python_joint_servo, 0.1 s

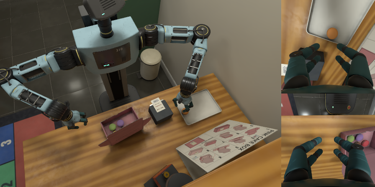R joints 119 89 -119 134 96 -84 -46, 340 -288 941, 0 14 -99, 0 99 14, 29, tips 18 -23 131, 19 23 132, -19 23 131, -19 -23 132. L joints 103 72 -112 117 81 -75 -111, 446 309 898, 14 5 -99, 91 38 15, 41, tips 19 29 131, 19 -29 131, -19 -28 131, -19 29 131. Torso joints 671. Base. Camera 701 -85 1795, -42 18 -89, 37 93 2
right.servo_j([2.084, 1.559, -2.084, 2.334, 1.674, -1.472, -0.807])
right.gripper.move(0.029)
right.move_thumb(0.018, -0.023, 0.131)
right.move_index(0.019, 0.023, 0.132)
right.move_middle(-0.019, 0.023, 0.131)
right.move_ring(-0.019, -0.023, 0.132)
left.servo_j([1.792, 1.253, -1.955, 2.043, 1.415, -1.316, -1.945])
left.gripper.move(0.041)
left.move_thumb(0.019, 0.029, 0.131)
left.move_index(0.019, -0.029, 0.131)
left.move_middle(-0.019, -0.028, 0.131)
left.move_ring(-0.019, 0.029, 0.131)
torso.move(0.671)
base.move(0.000, 0.000, 0.000)

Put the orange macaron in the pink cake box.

right.move_index(0.019, 0.023, 0.131)
left.servo_j([1.779, 1.313, -1.953, 1.953, 1.408, -1.277, -2.250])
left.move_middle(-0.019, -0.029, 0.131)
left.move_ring(-0.019, 0.030, 0.131)
